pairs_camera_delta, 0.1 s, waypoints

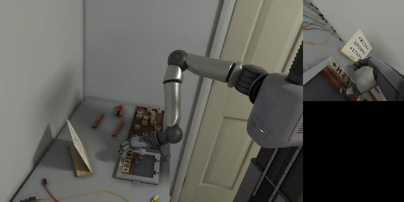R -87 219 937, -46 76 46, -88 -44 -16, 57, tips 13 4 105, 20 74 106, 6 74 106, -8 34 55. Base. Camera 1495, 14 -87 -48

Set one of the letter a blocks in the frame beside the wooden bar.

position x=+0 y=-2 z=+0 rotation rx=-0.2 ry=+0.1 rz=-0.3 grip=-3 thumb thumb_x=+0 thumb_y=+4 thumb_z=+0 index index_x=+0 index_y=-3 index_z=+0 middle middle_x=+0 middle_y=-4 middle_z=+0 ring ring_x=+0 ring_y=+0 ring_z=+0 | base forward=+0 left=+0 turn_left=+0.0
